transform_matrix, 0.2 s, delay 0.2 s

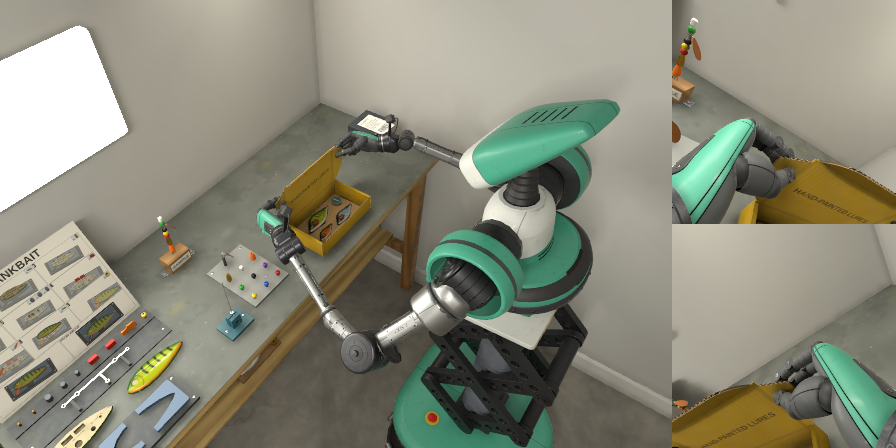R 664 -128 161, 36 90 -26, 93 -37 -1, 0, tips 15 41 124, 25 52 125, 1 54 125, -10 41 57, -21 40 52. L 664 149 159, 35 -90 -26, -93 -37 1, 0, tips 15 -39 124, 26 -50 125, 6 -52 125, -9 -41 57, -21 -41 52. Base. Camera -160 891 1230, 44 -53 -73, -79 -61 -4
right matrix: 0.103 0.928 0.357 0.664 0.242 -0.371 0.896 -0.128 0.965 -0.006 -0.263 0.161; gripper: 0.000; thumb: 0.015 0.041 0.124; index: 0.025 0.052 0.125; middle: 0.001 0.054 0.125; ring: -0.010 0.041 0.057; little: -0.021 0.040 0.052
left matrix: 0.102 -0.930 0.353 0.664 -0.242 -0.368 -0.898 0.149 0.965 0.006 -0.263 0.159; gripper: 0.000; thumb: 0.015 -0.039 0.124; index: 0.026 -0.050 0.125; middle: 0.006 -0.052 0.125; ring: -0.009 -0.041 0.057; little: -0.021 -0.041 0.052
base: 0.000 0.000 0.000

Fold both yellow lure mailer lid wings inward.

right matrix: 0.141 0.857 0.495 0.662 0.224 -0.515 0.827 -0.128 0.964 -0.006 -0.264 0.161; thumb: 0.019 0.071 0.109; index: 0.020 0.039 0.119; middle: 0.005 0.039 0.116; ring: -0.010 0.043 0.056; little: -0.021 0.041 0.052
left matrix: 0.140 -0.863 0.485 0.661 -0.227 -0.505 -0.833 0.149 0.964 0.007 -0.266 0.160; thumb: 0.019 -0.068 0.110; index: 0.019 -0.036 0.118; middle: 0.004 -0.037 0.116; ring: -0.010 -0.043 0.056; little: -0.021 -0.042 0.051
